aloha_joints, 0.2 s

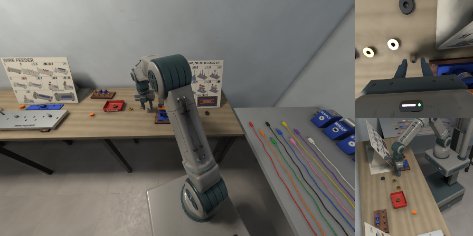R joints -11 31 1 87 -1 62 31, 601 113 42, -1 0 -100, -31 -95 0, 36. Torso joints 344. Camera -1 124 555, 64 -23 -73, -33 -94 0
[-0.190, 0.544, 0.023, 1.527, -0.015, 1.077, 0.535, 0.33, 0.344]

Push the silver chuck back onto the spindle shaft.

[-0.190, 0.565, 0.022, 1.549, -0.015, 1.031, 0.535, 0.33, 0.344]
